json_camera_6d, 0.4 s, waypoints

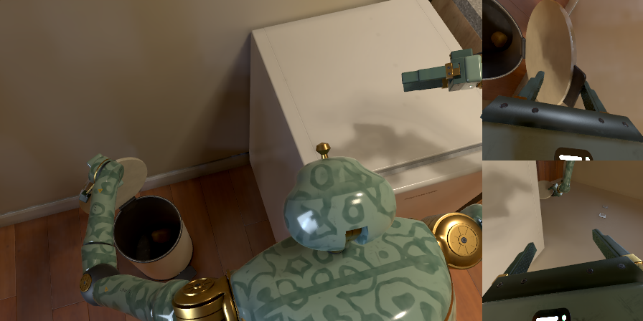R 338 -158 804, -91 8 40, -40 3 -92, 110. L -427 39 1244, -35 2 94, -57 -80 -20, 69. Camera 1707, -1 -45 -89
{"right": {"position": [0.338, -0.158, 0.804], "rotation": [0.085, 0.996, 0.000, -0.400, 0.034, -0.916], "gripper": 0.110}, "left": {"position": [-0.427, 0.039, 1.244], "rotation": [-0.741, 0.604, -0.293, -0.571, -0.797, -0.198], "gripper": 0.069}}

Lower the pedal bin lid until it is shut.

{"right": {"position": [0.338, -0.158, 0.804], "rotation": [0.085, 0.996, 0.000, -0.399, 0.034, -0.916], "gripper": 0.110}, "left": {"position": [-0.388, 0.073, 1.219], "rotation": [-0.746, 0.597, -0.293, -0.559, -0.802, -0.210], "gripper": 0.050}}
